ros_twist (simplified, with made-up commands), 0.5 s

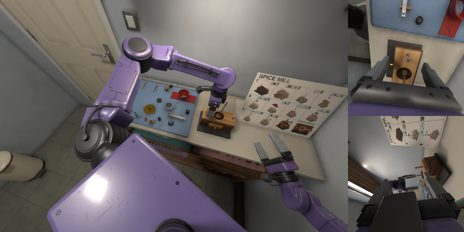R 490 -147 179, 67 74 0, 0 0 -100, 94. L 519 131 141, -1 1 -100, 93 38 0, 87. Base. Head 40 58. Camera 103 44 662, 41 34 -85, 64 -77 0

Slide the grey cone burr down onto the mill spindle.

right_twist: {linear: {x: 0.000, y: 0.000, z: 0.000}, angular: {x: 0.00, y: 0.00, z: 0.00}}
right_gripper: {position: 0.094}
left_twist: {linear: {x: -0.161, y: 0.162, z: -0.078}, angular: {x: 0.51, y: 0.12, z: -0.51}}
left_gripper: {position: 0.059}
cmd_vel: {linear: {x: 0.000, y: 0.000}, angular: {z: 0.000}}
head: {pan: 0.00, tilt: 0.00}
